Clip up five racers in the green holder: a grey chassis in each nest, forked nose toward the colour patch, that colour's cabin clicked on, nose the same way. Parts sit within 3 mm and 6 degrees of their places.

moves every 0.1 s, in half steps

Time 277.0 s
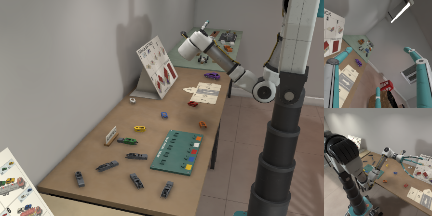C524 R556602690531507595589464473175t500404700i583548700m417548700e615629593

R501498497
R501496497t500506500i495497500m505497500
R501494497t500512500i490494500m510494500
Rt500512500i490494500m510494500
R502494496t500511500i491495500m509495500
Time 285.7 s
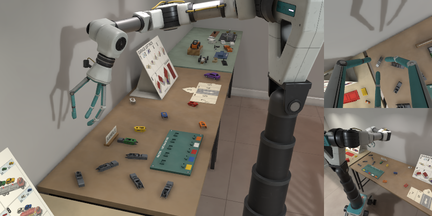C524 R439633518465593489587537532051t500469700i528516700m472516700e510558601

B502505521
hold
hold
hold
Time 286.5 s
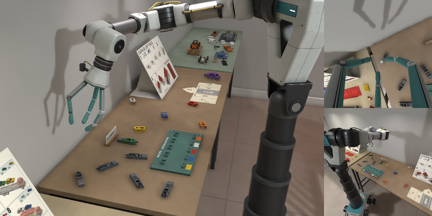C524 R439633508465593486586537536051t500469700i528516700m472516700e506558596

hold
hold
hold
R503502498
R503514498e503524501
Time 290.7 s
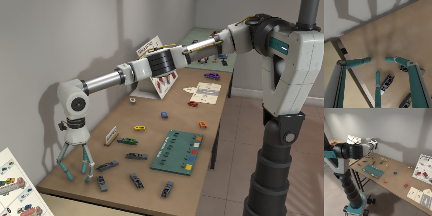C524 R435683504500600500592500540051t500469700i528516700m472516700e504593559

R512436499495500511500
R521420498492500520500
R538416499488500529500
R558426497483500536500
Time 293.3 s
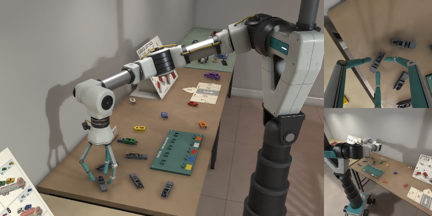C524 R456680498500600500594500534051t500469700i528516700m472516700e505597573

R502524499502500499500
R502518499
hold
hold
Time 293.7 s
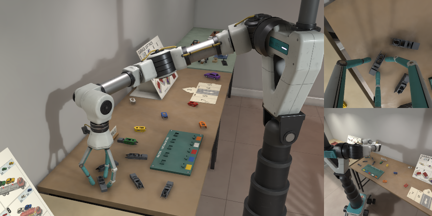C524 R456683498500600500594500534051t500469700i528516700m472516700e505598571

hold
hold
Rt500516500i491495500m508495500
hold
hold
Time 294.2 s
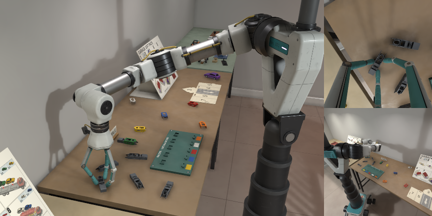C524 R456684498500600500594500534033t500481700i521513700m478513700e505598571

Rt500505499m504498499
Rt500507498i496497499m506497499
Rt500510497i495495498m507495498
Rt500511496i494493497m508493497
Rt500512496i494492496m506491497
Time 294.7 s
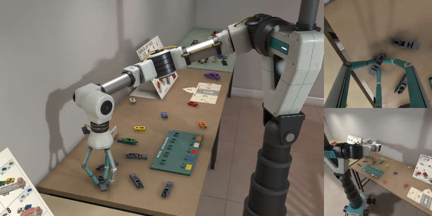C524 R456684498500600500594500534027t500483700i518513699m483513699e505598571

Rt500513496i496491497m503490498
hold
hold
R503488501
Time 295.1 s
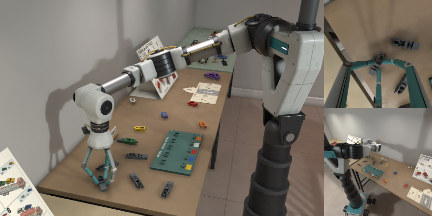C524 R456684498500600500594500534026t500483700i517512698m484512699e505598571

R506474501
R516450513497506507500
R532430529493514514500
R551426550488530522500
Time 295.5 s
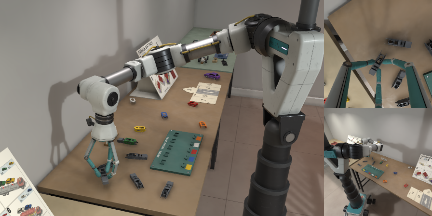C524 R458676500495600498595506530026t500483700i517512698m484512699e505596578

R567434568485542527500
R581450581480554528500e546508650
R588462588478560524500
R594472593476566518500
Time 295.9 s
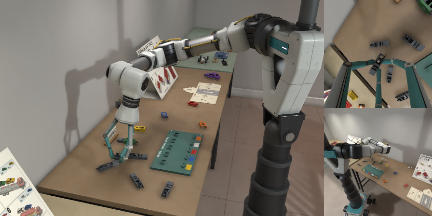C524 R468668512479597492598521503026t500483700i517512698m484512699e511596603

R596478597475572512500
R599486600477576506500
R601490603477580498500
R603492607479582495500
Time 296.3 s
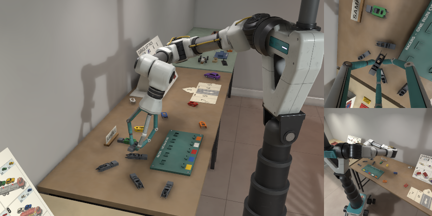C524 R485665531469595490585523453026t500483700i517512698m484512699e523598623

R604494608480584492500
R604496611482584491500e587468601
R604500611483586490500
R604502611487586487500
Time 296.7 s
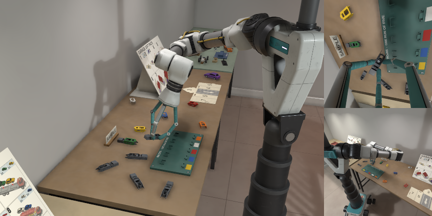C524 R500665548469595493559513420026t500483700i517512698m484512699e538594640

R603504609490588482500
R599508607499588474500
R595512605507588464500
R587522601515582458500
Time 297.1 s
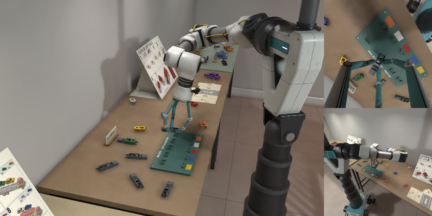C524 R518667567481598504513506401026t500483700i516512698m484512699e550587651

R581530595520576458500
R566542576520558465500
R550546553518540473500
R530540530
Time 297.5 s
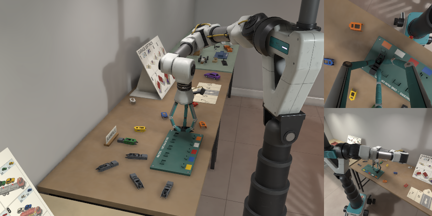C524 R532674583508598518478519404026t500483700i516512698m484512699e554587653

R516526513507508493500
hold
R504504499
hold
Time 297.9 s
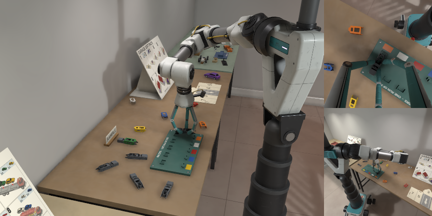C524 R533677585510598520476521405026t500483700i516512698m484512699e554588652

hold
R501498497
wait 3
R501504497503502498500
R498510494505502497500
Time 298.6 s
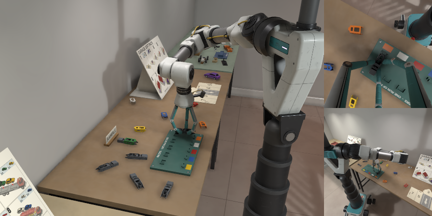C524 R533677584510598520476521405026t500483700i516512698m484512699e553589652

R498512494
R499510496
R498506497501496502500
R496502498501494502500
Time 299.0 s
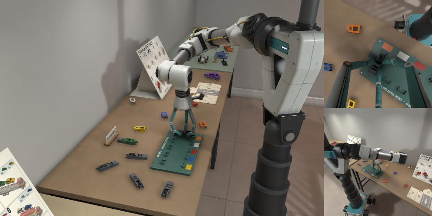C524 R532679584511597522476524406026t500483700i516512698m484512699e552591651

R496500498499494503500
R500502500498498504500
R504504499498500508500
R506506498499500510500
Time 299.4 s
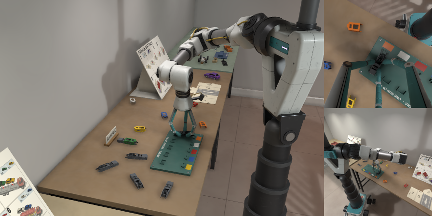C524 R532680584510597521478523405026t500483700i516512698m484512699e552591651

R505504497502502511500
R505502497501504509500
R503500498497504507500
R503500501492506506500
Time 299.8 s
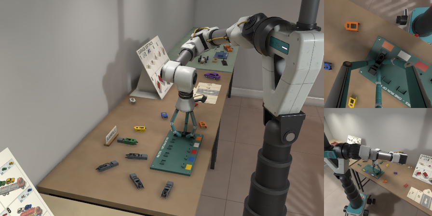C524 R532681584504598521475522406026t500483700i516512698m484512699e553591651

R505500504482504505500
R504500507476502507500
R504500507476500507500
R503498505482498505500
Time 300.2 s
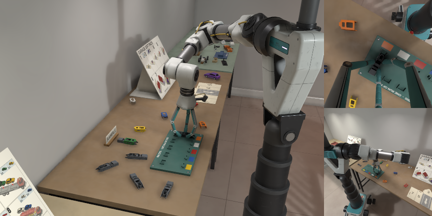C524 R532681584501599510473510404026t500483700i516512698m484512699e560582657

hold
hold
hold
hold
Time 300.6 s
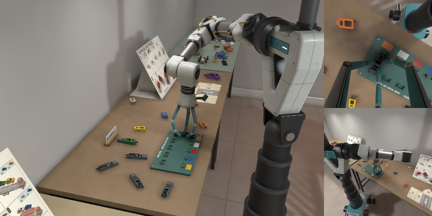C524 R532681584500600506474505404026t500483700i516512698m484512699e562579658

Rt500487500i507504500m493504500
Rt500487499i513507500m487507500
Rt500487498i514509499m485509499
Rt500494500i505503500m494503500
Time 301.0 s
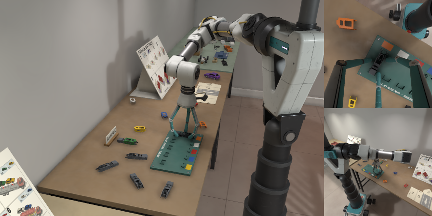C524 R532681584500600505474505404054t500469698i529519697m471519698e562579658

R503498498t500501501i497497501m503497501
Rt500504501i494495502m506495501
Ri495496501m505496500
Rt500502500m503497500
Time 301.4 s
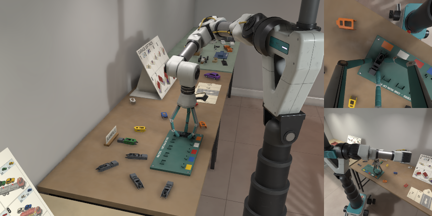C524 R532681584500600505474505404042t500472699i523514699m476514699e562579658

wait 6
R502500499
hold
hold
hold
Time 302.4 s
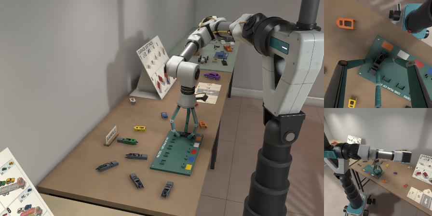C524 R532681584500600505474505404041t500473699i523514699m477514699e562579658

R503484498
R499466496499500503500
R485436478497498514500
R471418464495496525500
